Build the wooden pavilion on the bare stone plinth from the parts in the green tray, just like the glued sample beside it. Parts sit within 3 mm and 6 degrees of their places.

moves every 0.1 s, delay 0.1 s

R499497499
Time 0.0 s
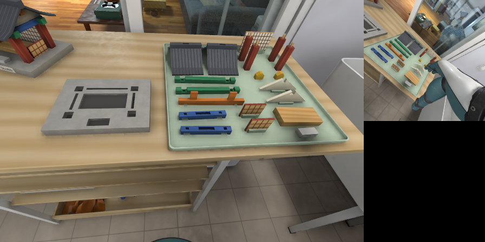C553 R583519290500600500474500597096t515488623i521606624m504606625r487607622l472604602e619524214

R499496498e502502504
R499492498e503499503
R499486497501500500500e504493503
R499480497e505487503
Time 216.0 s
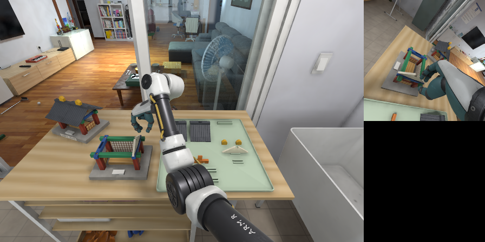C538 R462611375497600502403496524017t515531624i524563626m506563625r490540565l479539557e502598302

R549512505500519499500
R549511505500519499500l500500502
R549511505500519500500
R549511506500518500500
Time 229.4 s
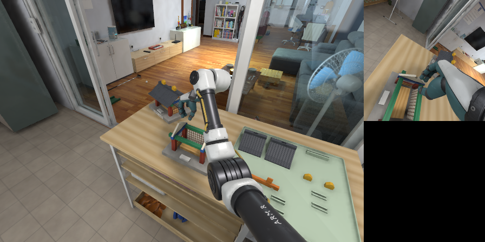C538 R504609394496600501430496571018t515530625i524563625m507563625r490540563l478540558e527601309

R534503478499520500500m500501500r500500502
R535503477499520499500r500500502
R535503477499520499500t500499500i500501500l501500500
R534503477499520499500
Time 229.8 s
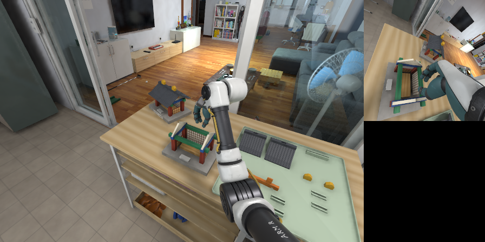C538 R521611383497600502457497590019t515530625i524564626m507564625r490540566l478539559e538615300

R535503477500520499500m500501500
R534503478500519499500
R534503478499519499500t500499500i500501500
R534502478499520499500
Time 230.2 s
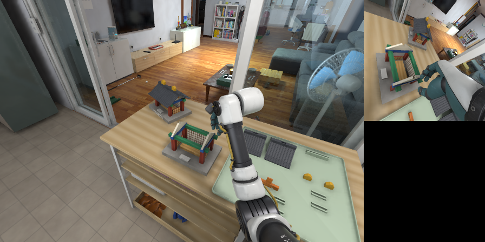C538 R534613375498600502481497598021t515529625i524565626m507565625r490540566l479539559e547620294

R533503478499520500500m500501500
R534505478499520500500
R534507477499520499500t500499500i500501500
R534511477499520499500
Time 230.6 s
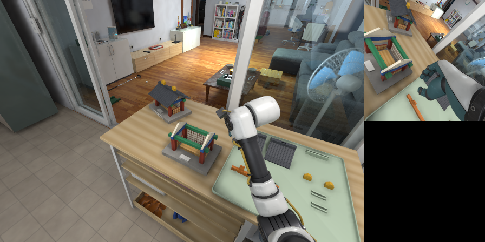C538 R551615365499600501515499599023t515528625i524566626m507566625r490540566l479539559e564624284

R533516478499519499500
R530521481499517500500
R525525483499515500500m500501500
R520529486500512500500
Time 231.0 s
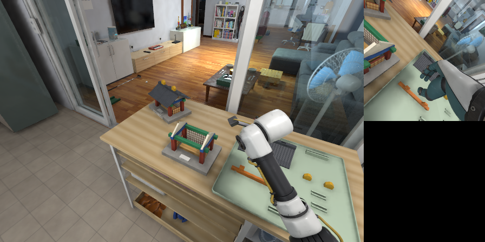C538 R563622358500600501538500592024t515527625i524566626m507566625r490540566l479539559e577623275

R515530489500509499500
R511530493500507499500
R507530495500505500500
R504529496499503500500
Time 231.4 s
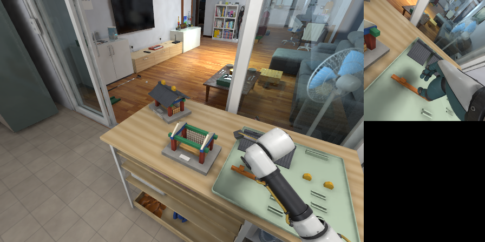C538 R571635353500600501552499586024t515527625i524567626m507567625r490540566l479539559e584623264

R502527497
R500523499500501500500
R499516500
R499508500
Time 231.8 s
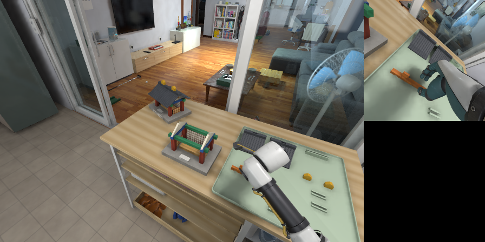C538 R572648352500600500555500584024t515527625i524567626m507567625r490540566l479539559e581627258

hold
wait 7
R499498500
hold
hold
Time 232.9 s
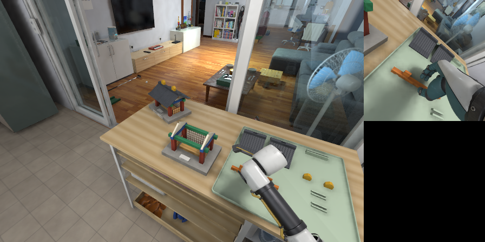C538 R572650352500600500554500584024t515527625i524567626m507567625r490540566l479539559e581628258

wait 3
R499504500t500501500i500499500m500499500
R499510501
R499512500t501506499i499497500m500498500r500500499
R499511500t500505500i500495500m500496500r500499500
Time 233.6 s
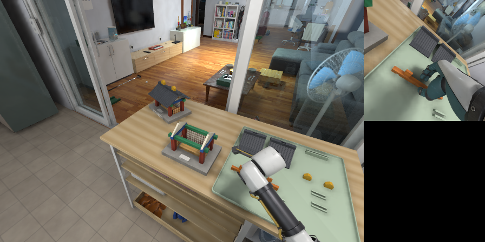C538 R572653353500600500554500584022t515529624i524565626m507566625r490540566l479539559e579629257

R499507500t500505500i500494500m500495500r500500501
R499503499t500503500i500494500m500495500r500500501
R499500499t500504500i500494500m500495500
Rt500504500i500494500m500495500
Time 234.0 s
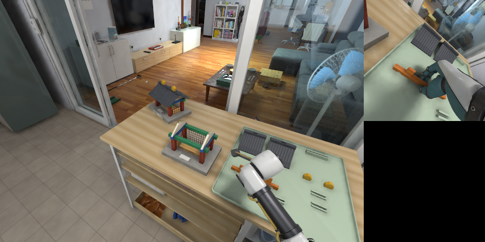C538 R572656352500600500554500584012t515533624i524559626m507561625r490540566l479539559e578630256

Rt500499500i500499499m500495500
Rt500501500i500497499m500499500
Rt501508498i499495499m499498499r500500499
Rt501515496i499493499m499497498r500500497l500500498
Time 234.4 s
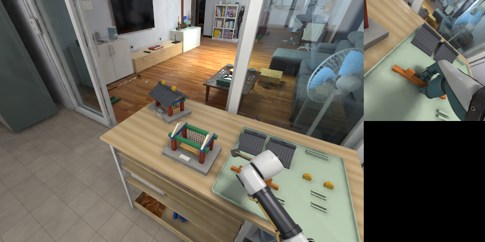C538 R572656353500600500554500584009t515533625i524557626m507558626r490540566l479539559e578630256

R499498500t502518494i498492497m499494497
R499493500r500500497l501500497
R499485500i498490497m500493497r500500497
R498472500i498490497m500492497r500500497l501501497
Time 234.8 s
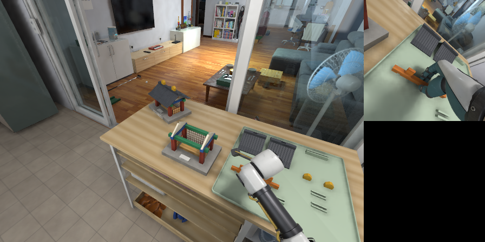C538 R572654353500600500554500584007t515535624i524557626m506558625r490540563l479539557e579630256

R498462501r500500497
R496456503
R494454506499500500500r500501497l500500498
R491454509498500501500
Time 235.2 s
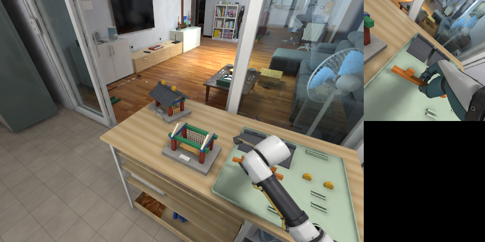C538 R571636354500600500555500584007t515535624i524556626m506558626r490540560l479540554e582624265

R488455513498500501500
R483459520498500501500r500501498l500501498
R478463526497500502500
R472470532496499503500
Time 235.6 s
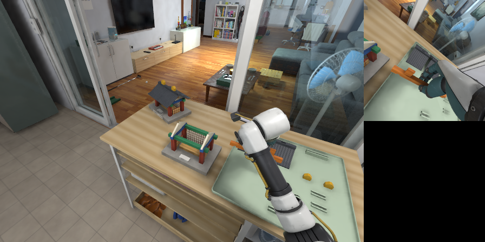C538 R565619362497600496555505584007t515535624i524556626m506558626r490541557l479541552e566622285

R468477535495499503500r499501499l500501499
R463481535495499502500
R460482532495500502500
R457482527495500503500
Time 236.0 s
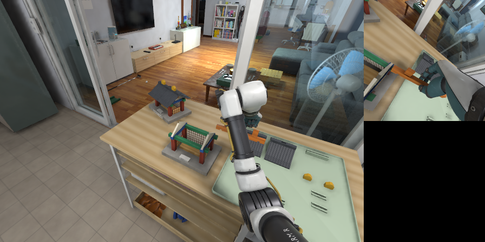C538 R552612375493599489553513584007t515535624i524556626m506558626r490542556l478542551e547616299

R456482523496499503500
R455482520496499503500
R453483518495500503500
R451485515495500503500
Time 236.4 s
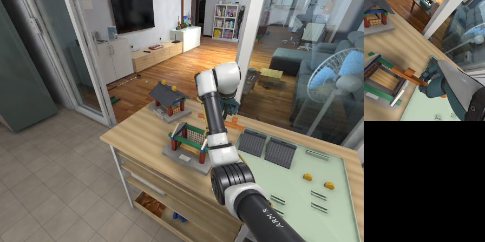C538 R531604386488597480552523582007t515535624i524556626m506558626r490542556l478542551e525598311

R452489512496500503500
R459502508497500503500
R469515506498499503500
R482524503498499502500
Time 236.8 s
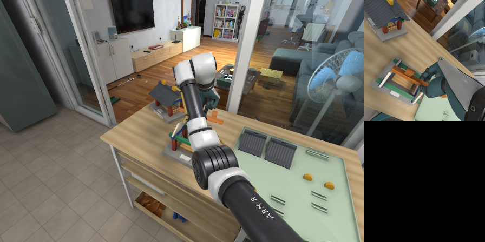C538 R515604390485596475550529581007t515535624i524556626m506558626r490542556l478542551e516590312

R491525501
R496522499
R498515499
R499506499
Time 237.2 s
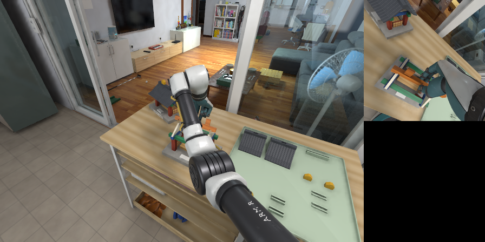C538 R511614391484595473549531581007t515535624i524556626m506558626r490542556l478542551e514593311

hold
hold
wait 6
R500498497
hold
